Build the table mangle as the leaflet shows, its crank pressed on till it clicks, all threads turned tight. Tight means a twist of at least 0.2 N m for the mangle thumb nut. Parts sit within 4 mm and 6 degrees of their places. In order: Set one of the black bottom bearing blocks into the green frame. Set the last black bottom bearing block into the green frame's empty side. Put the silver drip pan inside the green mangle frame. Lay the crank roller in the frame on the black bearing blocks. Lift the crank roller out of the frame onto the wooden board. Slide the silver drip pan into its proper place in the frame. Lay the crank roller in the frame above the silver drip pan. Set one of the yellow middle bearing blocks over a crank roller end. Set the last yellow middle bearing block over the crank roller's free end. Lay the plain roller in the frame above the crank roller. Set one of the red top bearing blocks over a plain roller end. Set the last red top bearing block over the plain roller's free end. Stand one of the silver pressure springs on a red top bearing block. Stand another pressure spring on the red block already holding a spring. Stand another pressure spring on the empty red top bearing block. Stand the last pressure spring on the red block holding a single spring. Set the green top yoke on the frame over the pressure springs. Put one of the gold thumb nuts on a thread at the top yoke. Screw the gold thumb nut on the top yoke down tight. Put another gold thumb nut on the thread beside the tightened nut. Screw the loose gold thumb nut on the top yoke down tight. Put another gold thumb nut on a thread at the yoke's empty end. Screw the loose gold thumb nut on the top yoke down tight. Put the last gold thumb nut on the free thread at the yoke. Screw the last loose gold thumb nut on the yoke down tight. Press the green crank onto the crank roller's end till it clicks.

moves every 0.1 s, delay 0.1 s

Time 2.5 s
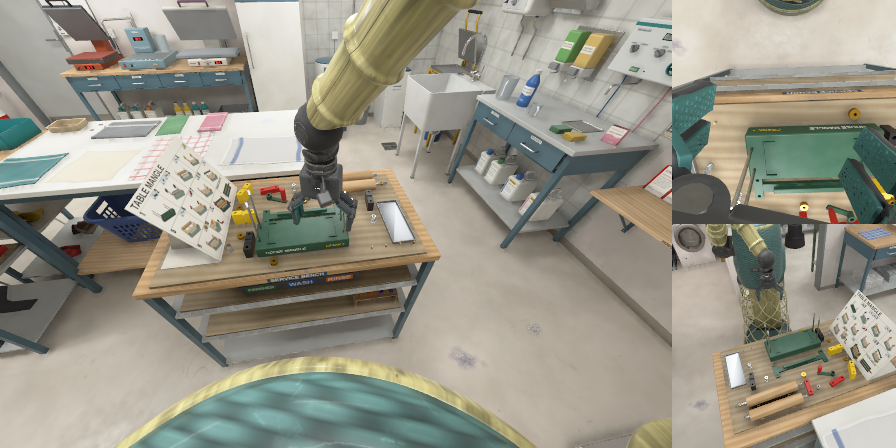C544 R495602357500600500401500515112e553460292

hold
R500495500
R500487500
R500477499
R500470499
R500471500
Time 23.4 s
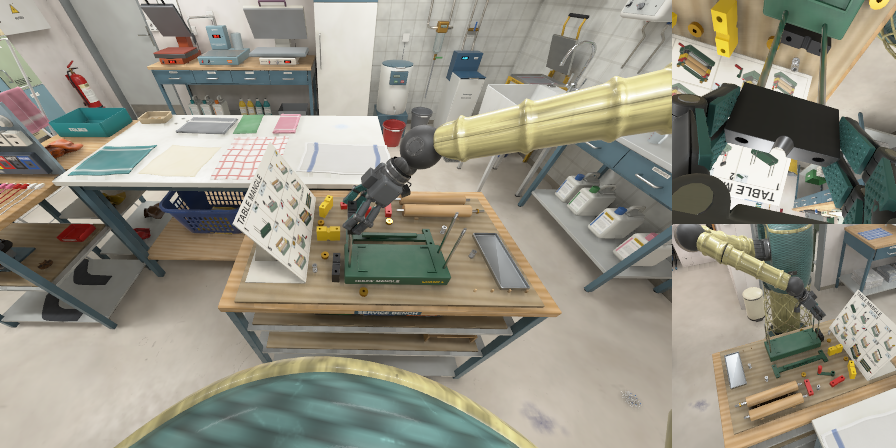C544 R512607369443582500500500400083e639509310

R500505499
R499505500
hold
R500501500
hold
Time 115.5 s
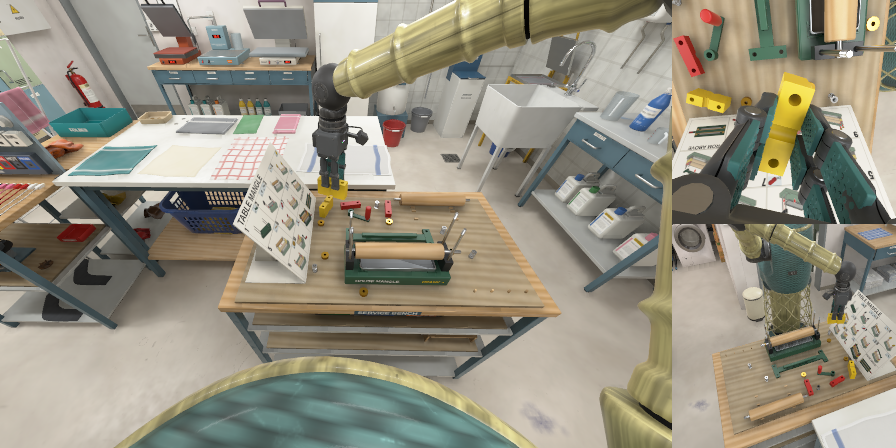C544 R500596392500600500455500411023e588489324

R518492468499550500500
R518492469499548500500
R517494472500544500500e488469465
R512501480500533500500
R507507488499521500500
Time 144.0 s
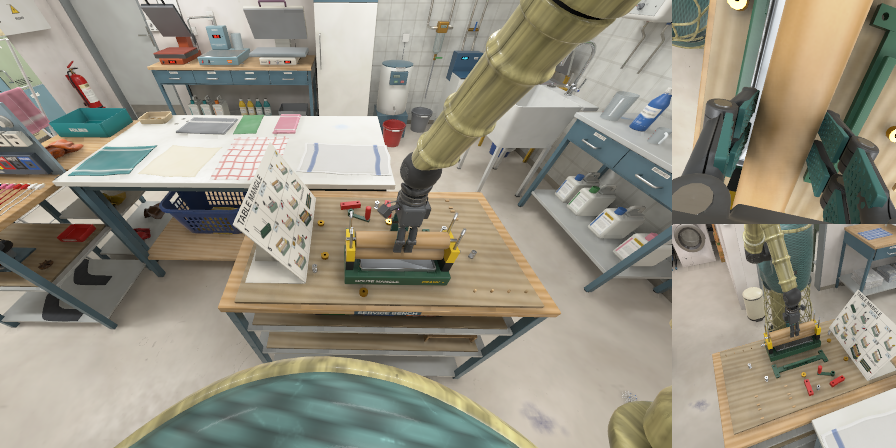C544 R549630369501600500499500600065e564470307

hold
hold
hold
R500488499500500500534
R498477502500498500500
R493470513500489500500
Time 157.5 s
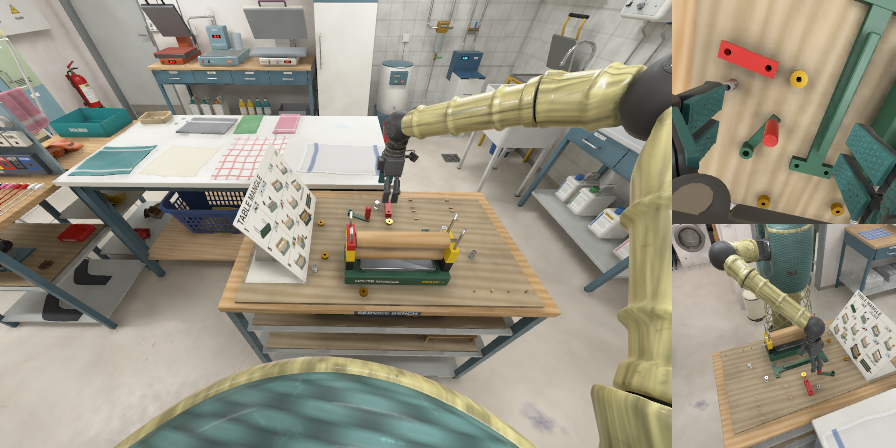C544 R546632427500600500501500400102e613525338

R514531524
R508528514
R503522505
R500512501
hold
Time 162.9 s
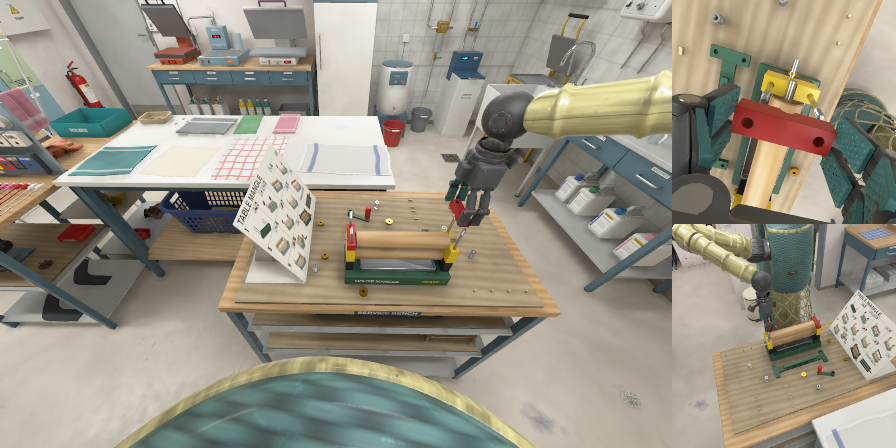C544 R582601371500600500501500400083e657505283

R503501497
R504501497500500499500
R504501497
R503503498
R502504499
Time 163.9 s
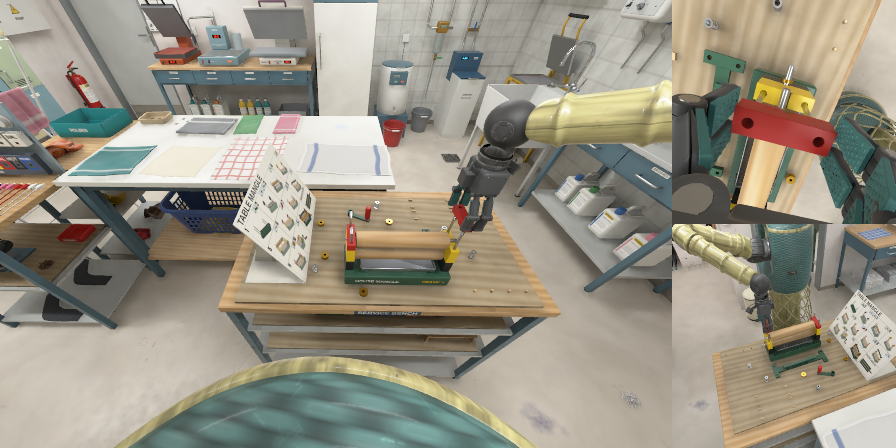C544 R585605369501600500501500400083e658506283

hold
hold
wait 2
R499499500
hold
R499498500500500499500
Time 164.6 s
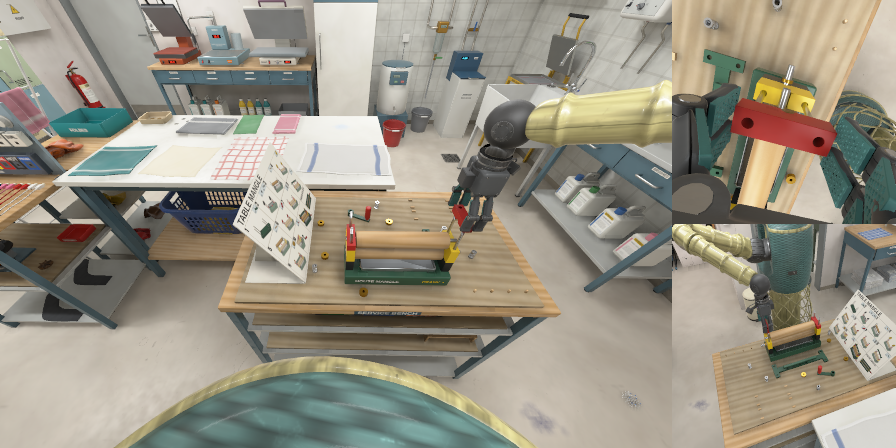C544 R585605369501600500501500400083e658506282

R500497500
R500500500
R499504500
R499506500
R500499500
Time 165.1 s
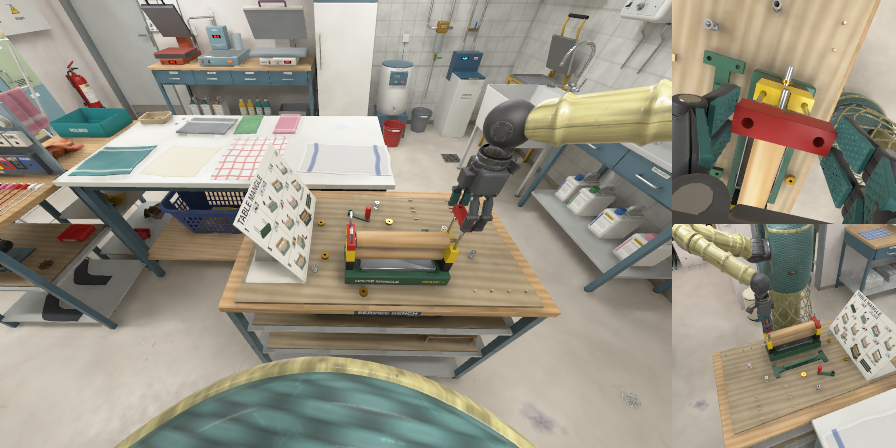C544 R585605369502600500501500400083e657506283

hold
hold
hold
hold
hold
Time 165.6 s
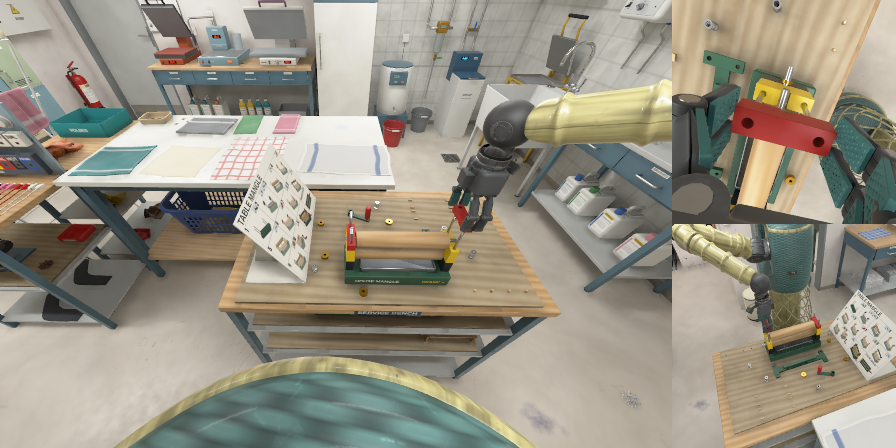C544 R585605369502600500501500400083e657505283

hold
R499499500
R499498500
R499500500
R500503500
R500505500
R499506500
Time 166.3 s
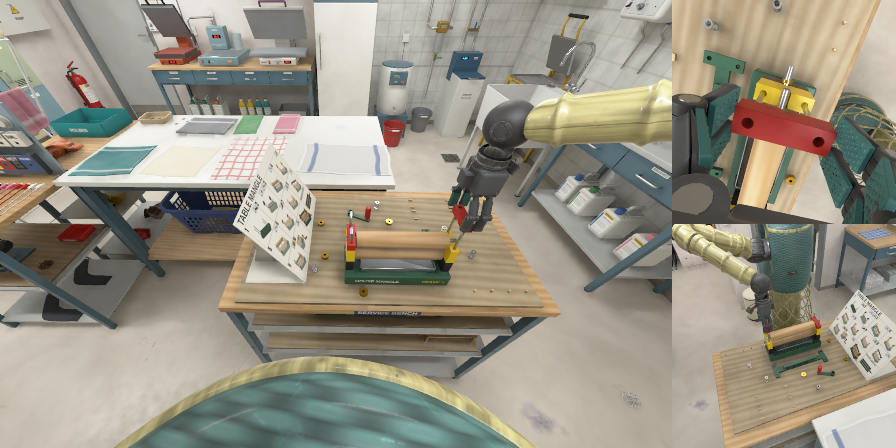C544 R585605369502600500501500400083e657505283

R499506499
R500505499
R500505500
R500505500
R500506500
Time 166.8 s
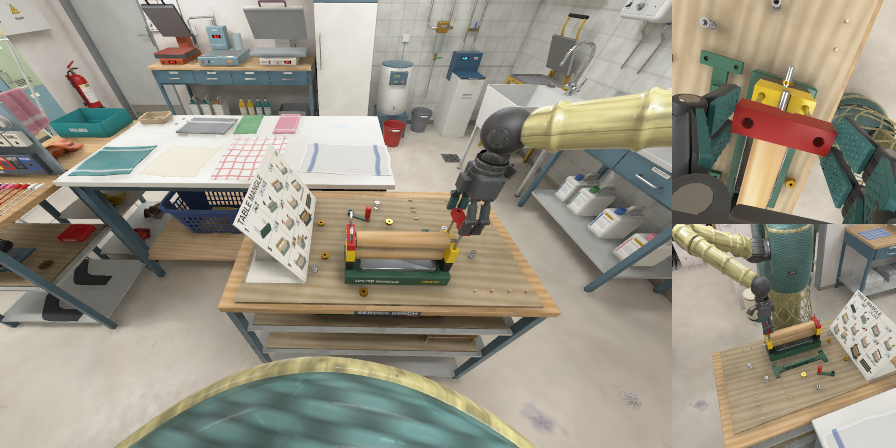C544 R585608369502600500501500400083e657506284

R500506500
R499505500
R500500500
hold
hold
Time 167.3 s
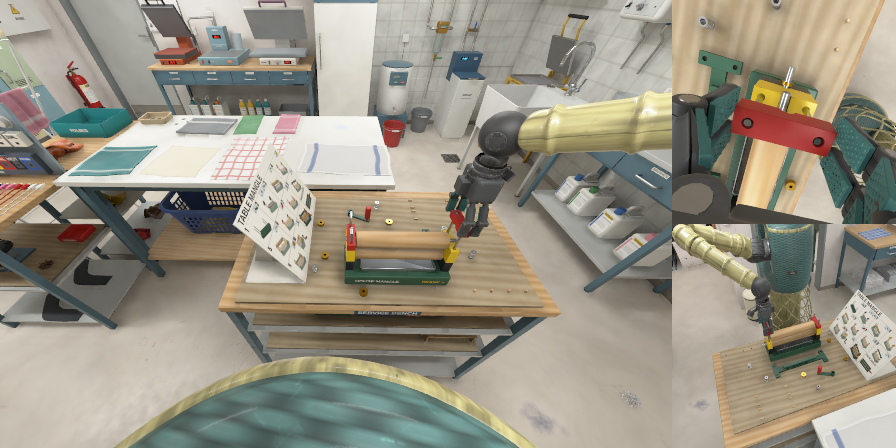C544 R585610369502600500501500400083e657506284

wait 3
R499499500
hold
hold
R499501500501501500500
R499503500
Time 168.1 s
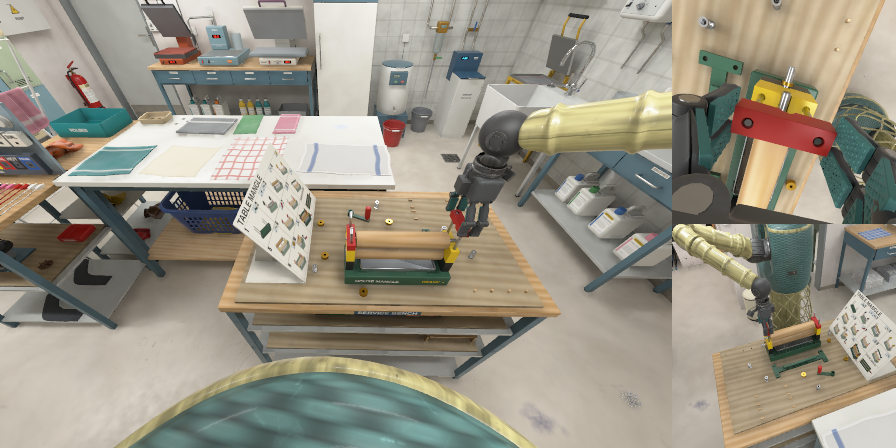C544 R585609369502600500501500400083e657506284

R499504499500500500500
R499503499
hold
R500500500
hold
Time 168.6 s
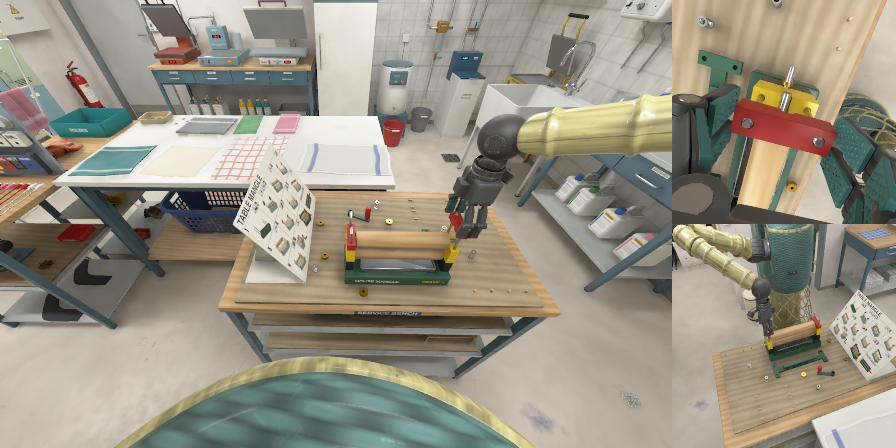C544 R585611369502600501500501400083e657506285

hold
R499510500
R499521500
R500526500e501510510
R500524500e502510509
R500519500
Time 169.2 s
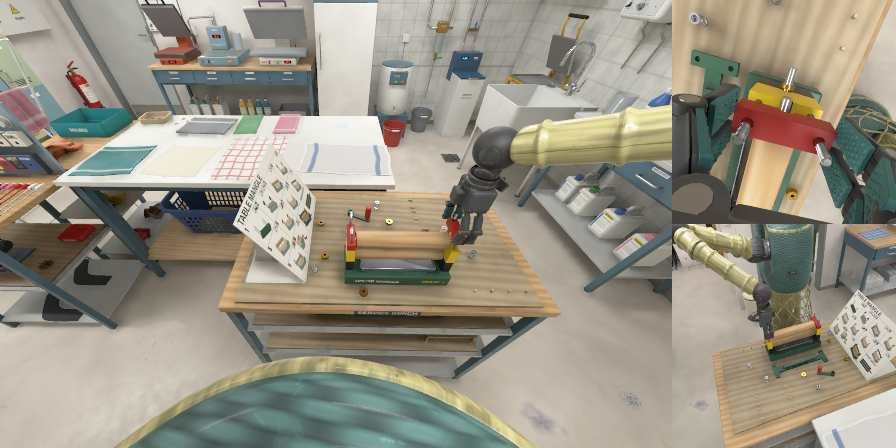C544 R585618369502600501500501400083e657509288

R499513500
R499507500
hold
hold
hold
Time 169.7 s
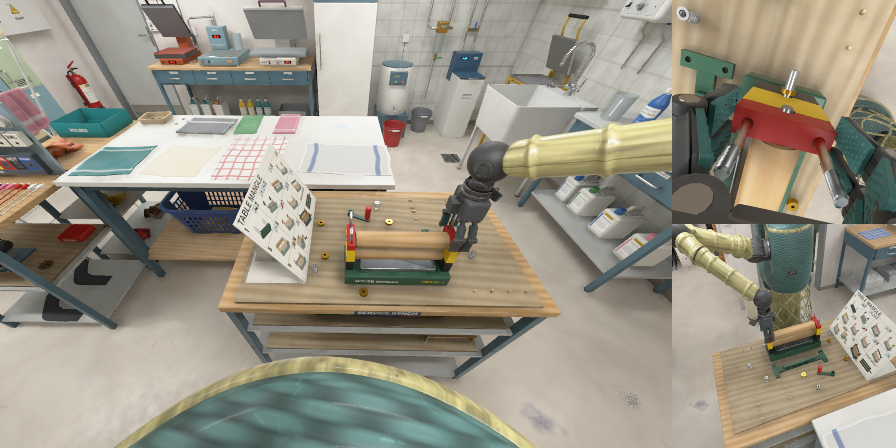C544 R585625369502600501500501400083e657511290

R500500500500500500519
hold
hold
hold
hold
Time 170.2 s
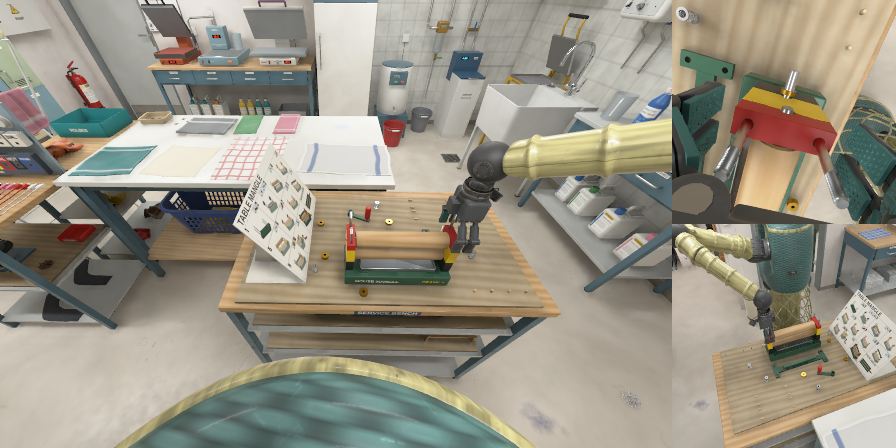C544 R585625369502600500500500400102e656511290

hold
R499490500
R500478500500501500500
R502464500500502500500e502490484
R506458502500504500500e504490481
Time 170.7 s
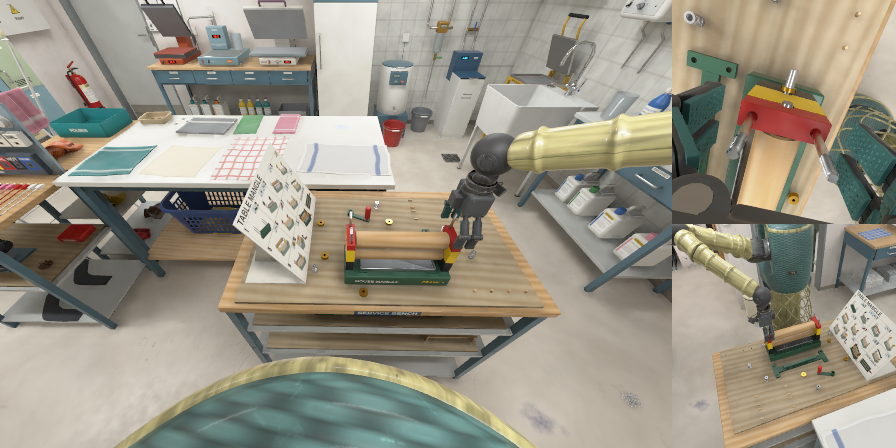C544 R585619369502600501499501400102e656509288

R519464507500509500500e506494481
R532476512500514500500
R540493516500517501500
R542506516500517501500
R541521515500516500500e509514500
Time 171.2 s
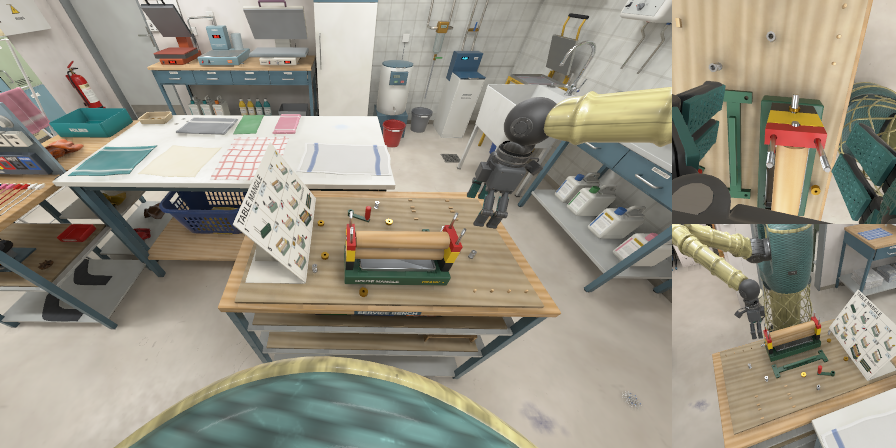C544 R599606375500600501477501403102e660507279

R536531514500515500500e508517506
R530539512500513500500e506517510
R524541510500510499500e504516512
R516542506500507499500e502516513
R509543503501505500500e501516514
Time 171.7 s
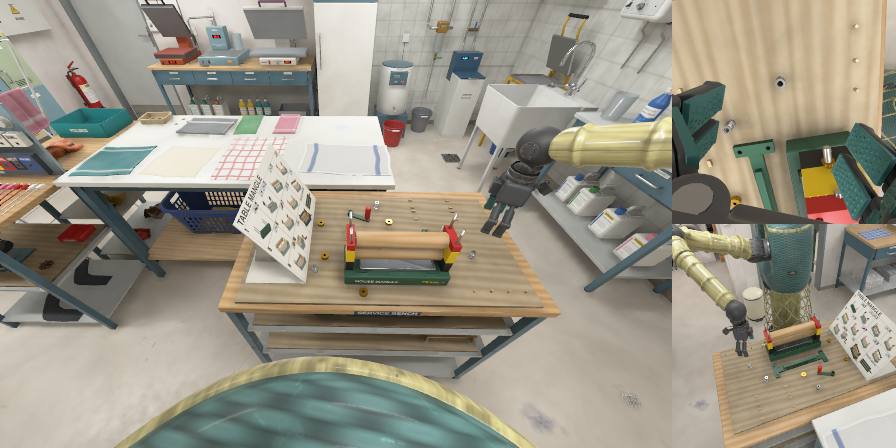C544 R616624382500600500455500411102e664516282

R504543502501503500500e500515515
R501540501e499514515
R499532500500501499500e499512513
R499522499
R499511499
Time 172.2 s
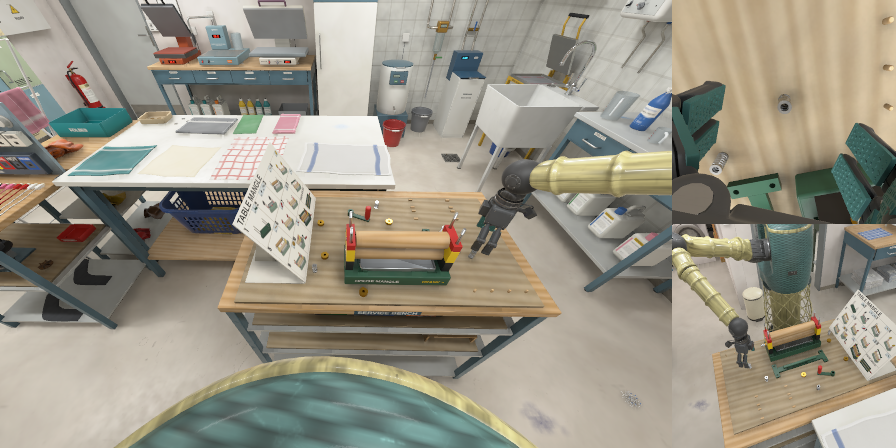C544 R618644383501600500451500413102e664523290

hold
R499500500
hold
hold
hold
R500507500500500500460
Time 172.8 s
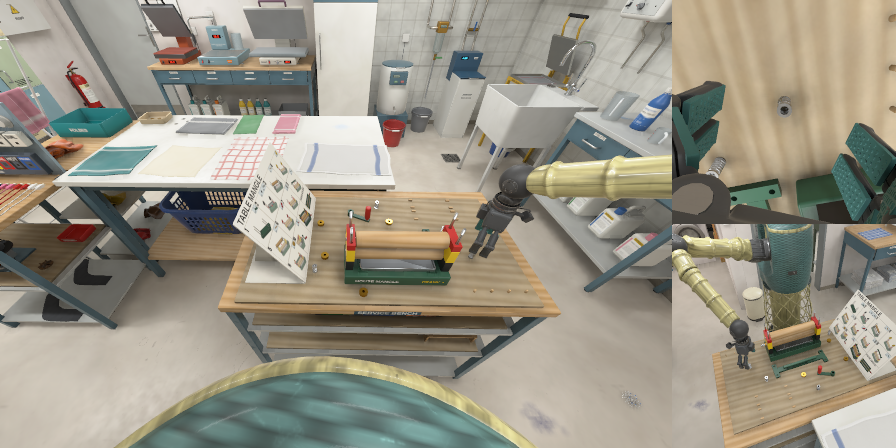C544 R618646383501600500451500413102e663524291

R500516500500500500460
R500524500500500500460
R499526500500500500463
R499522500e501512507
R500515500e502510504
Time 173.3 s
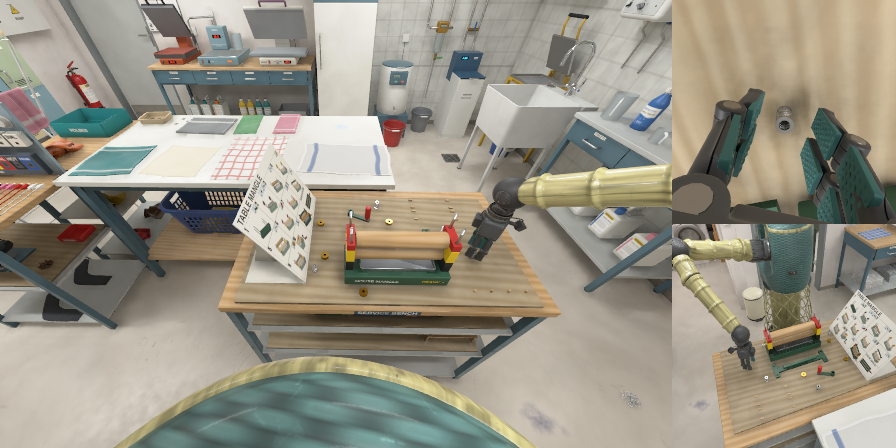C544 R618657383501600500451500413041e662527295

R500508499e501505502
hold
hold
hold
hold
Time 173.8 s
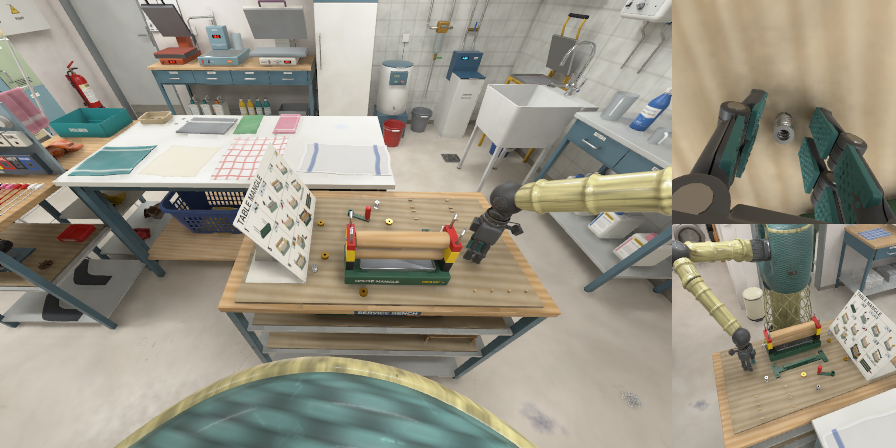C544 R618660383501600500451500413042e663530297

hold
R499500500501500500467
hold
R500499500500500500500
hold
hold
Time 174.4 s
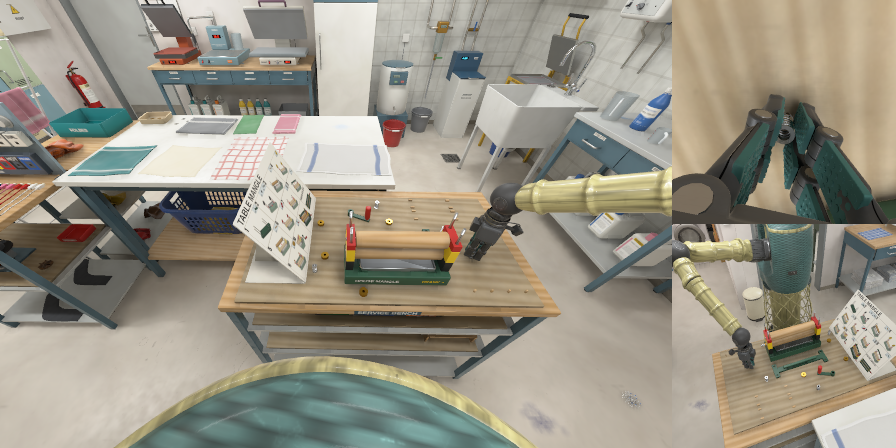C544 R618660383500600501451501413012e663530296

hold
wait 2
R499489500
R499477500500501500500
R497464499500503500500
R494456497500506500500e501481483
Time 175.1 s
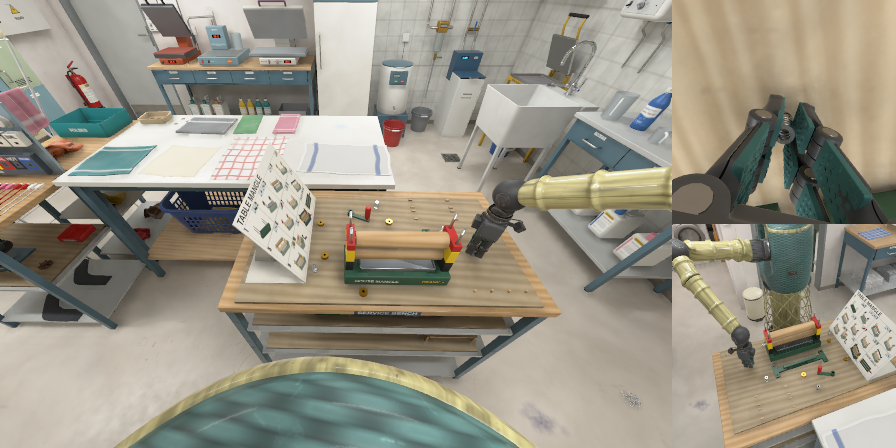C544 R618655383500600501450501413012e663528294

R489451494500511500500e500477481
R484451490499516500500e496474482
R477454486499521500500e492471485
R472457484499524500500e489470486
R470459483499526501500e487469487
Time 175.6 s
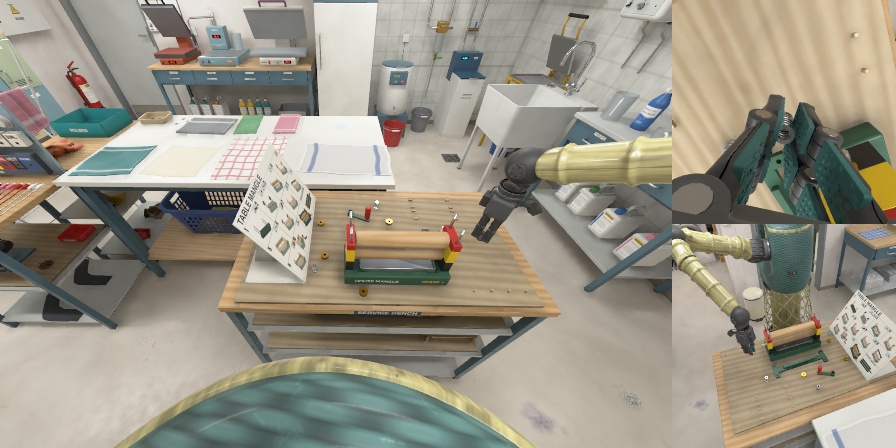C544 R611631379501600501431501428012e662515285

R470460482499527501500e485469487
R470460482499527500500e484468487
R469460482499527500500
R470462483500527501500
R473466485500525501500
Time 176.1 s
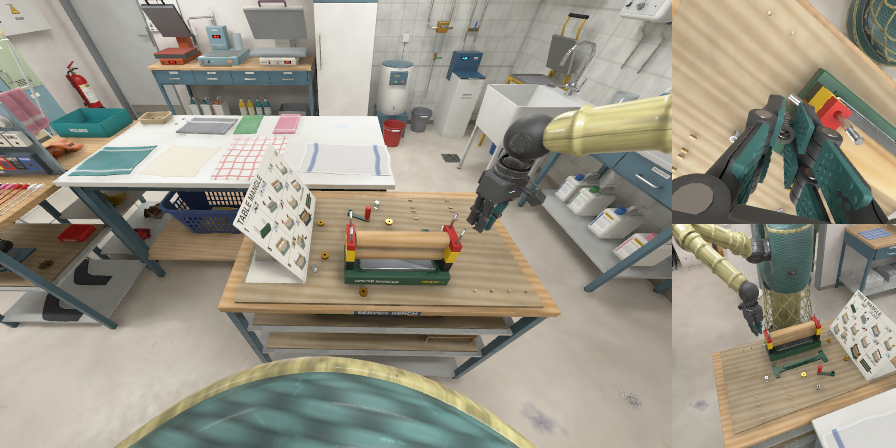C544 R596609369501600501405501469012e654497277

R480480489499519500500e486481493
R488494493499512500500e491491500
R495502498499506501500
hold
hold
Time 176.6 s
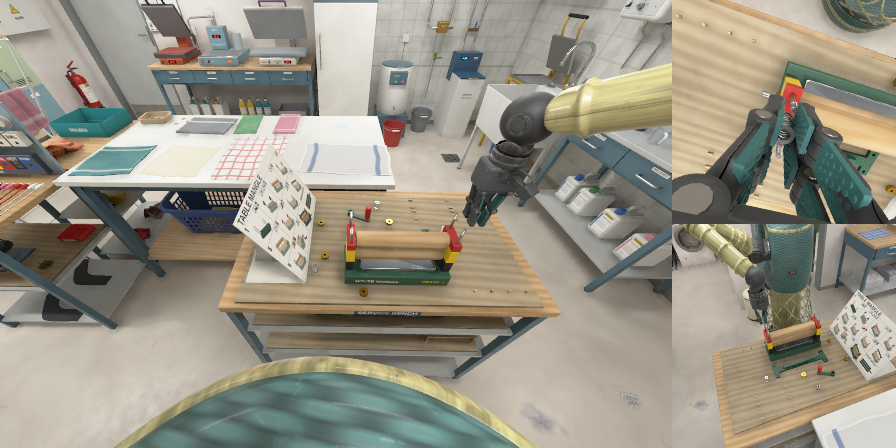C544 R587600363500600500400500499012e647488273

R499499500
hold
hold
R499500499
R498501498
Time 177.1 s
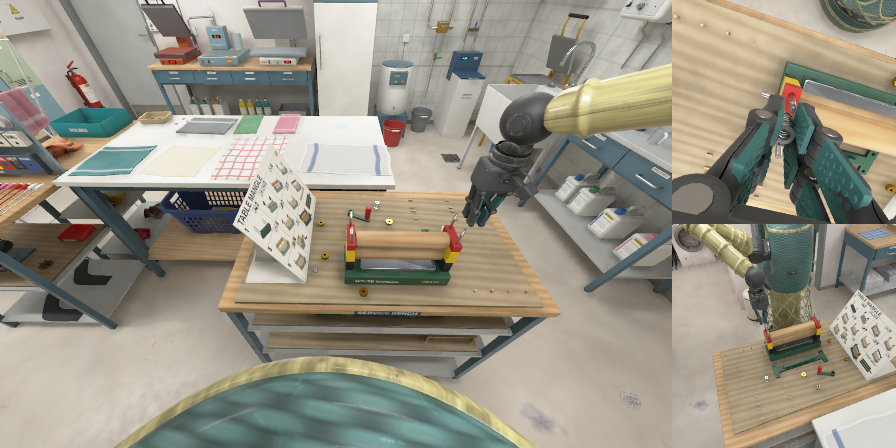C544 R587600363500600500400500499012e647488273

R496501498
R495501497
R495502497
R496503498
R497505499
